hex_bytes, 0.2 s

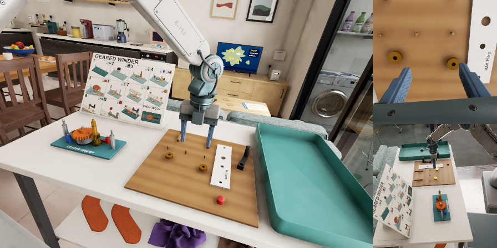R 59 305 485, 0 100 0, 98 0 -20, 69. Camera 406, 4 46 89, 100 -10 0

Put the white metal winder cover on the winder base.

81FA2A8A680A7F88435E7
